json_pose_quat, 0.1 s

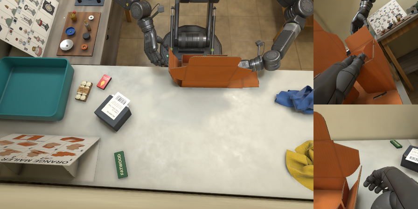R 526 -185 889, 13 62 -77, 98 -21 0, 61, tips 14 9 125, 21 85 125, 4 85 125, -12 86 122, -27 88 109. L 536 103 768, -2 -48 -87, -15 87 -48, 29, tips 54 -104 75, 27 -143 97, 4 -154 102, -18 -145 97, -40 -123 85. Base. Camera 1103 -159 1709, -37 -6 -93, -6 100 -4
{"right": {"position": [0.526, -0.185, 0.889], "rotation": [0.213, -0.731, -0.592, -0.263], "gripper": 0.061, "thumb": [0.014, 0.009, 0.125], "index": [0.021, 0.085, 0.125], "middle": [0.004, 0.085, 0.125], "ring": [-0.012, 0.086, 0.122], "little": [-0.027, 0.088, 0.109]}, "left": {"position": [0.536, 0.103, 0.768], "rotation": [0.031, 0.070, -0.966, 0.249], "gripper": 0.029, "thumb": [0.054, -0.104, 0.075], "index": [0.027, -0.143, 0.097], "middle": [0.004, -0.154, 0.102], "ring": [-0.018, -0.145, 0.097], "little": [-0.040, -0.123, 0.085]}, "base": [0.000, 0.000, 0.000]}

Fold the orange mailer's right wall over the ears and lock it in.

{"right": {"position": [0.530, -0.140, 0.901], "rotation": [0.197, -0.749, -0.579, -0.254], "thumb": [0.016, 0.010, 0.125]}, "left": {"position": [0.535, 0.104, 0.757], "rotation": [0.037, 0.073, -0.967, 0.243], "gripper": 0.031, "thumb": [0.053, -0.103, 0.078], "index": [0.027, -0.143, 0.098], "ring": [-0.018, -0.144, 0.097], "little": [-0.041, -0.122, 0.086]}}
